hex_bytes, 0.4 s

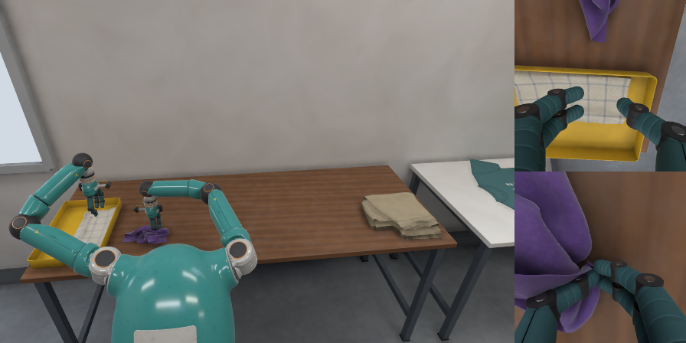R -485 1059 1228, -1 100 7, -10 -7 99, 0, tips 0 -9 145, 12 1 145, -12 3 148. L -689 883 1143, 0 100 1, 11 1 -99, 36, tips 0 27 145, 12 -26 147, -12 -26 146. Base. Camera 1877, 0 52 85, 100 0 0

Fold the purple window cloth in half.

7F981079B800800800FFF8008547BD8007CE7D38007BA7C9800800800800800800B5F800800800800800800800800800800800800
